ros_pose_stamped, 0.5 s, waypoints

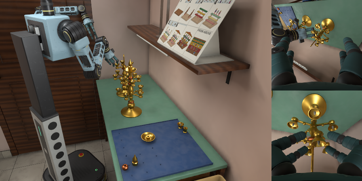R 480 -26 277, 43 -7 -90, 17 99 0, 39, tips 19 -28 112, 19 27 112, -19 27 112, -19 -27 112. L 459 202 486, -2 -59 -81, 56 66 -50, 112, tips 19 66 131, 19 -66 131, -19 -66 131, -19 66 131. Base. Camera -424 -1176 782, 63 63 -45, 71 -71 -1
right_pose: {position: {x: 0.4795, y: -0.0263, z: 0.2766}, orientation: {x: 0.081, y: 0.971, z: -0.018, w: 0.224}}
right_gripper: {position: 0.0389}
right_thumb: {thumb_x: 0.0186, thumb_y: -0.0276, thumb_z: 0.1118}
right_index: {index_x: 0.0186, index_y: 0.0275, index_z: 0.1118}
right_middle: {middle_x: -0.0186, middle_y: 0.0269, middle_z: 0.1118}
right_ring: {ring_x: -0.0186, ring_y: -0.0269, ring_z: 0.1118}
left_pose: {position: {x: 0.4595, y: 0.2017, z: 0.4857}, orientation: {x: 0.280, y: 0.908, z: -0.300, w: 0.084}}
left_gripper: {position: 0.1117}
left_thumb: {thumb_x: 0.0186, thumb_y: 0.0661, thumb_z: 0.1310}
left_index: {index_x: 0.0186, index_y: -0.0661, index_z: 0.1310}
left_middle: {middle_x: -0.0186, middle_y: -0.0661, middle_z: 0.1310}
left_ring: {ring_x: -0.0186, ring_y: 0.0661, ring_z: 0.1310}
base: {forward: 0.0000, left: 0.0000, turn_left: 0.000}

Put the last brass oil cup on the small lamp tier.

right_pose: {position: {x: 0.4714, y: -0.1696, z: 0.3548}, orientation: {x: -0.001, y: 0.934, z: -0.001, w: 0.358}}
right_gripper: {position: 0.0387}
right_index: {index_x: 0.0186, index_y: 0.0278, index_z: 0.1116}
right_middle: {middle_x: -0.0186, middle_y: 0.0265, middle_z: 0.1116}
right_ring: {ring_x: -0.0186, ring_y: -0.0265, ring_z: 0.1116}
left_pose: {position: {x: 0.4599, y: 0.2009, z: 0.4856}, orientation: {x: 0.280, y: 0.908, z: -0.299, w: 0.084}}
